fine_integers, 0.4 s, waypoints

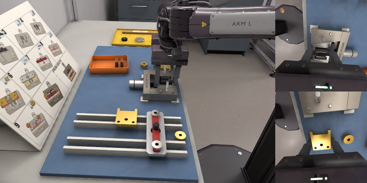R 417 -142 25, 1 0 -100, 100 1 1, 58. L 418 28 56, 0 0 -100, 100 2 0, 49. Base. Camera 490 641 450, 3 -81 -59, -100 -5 2
41736,-14187,2468,22015,22336,84,5770,41790,2842,5594,-22018,-22402,-12,4911,0,0,0

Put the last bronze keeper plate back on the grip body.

41735,-14167,2497,22018,22346,73,4789,41810,2778,7121,-22028,-22412,-22,4911,-8,1,0
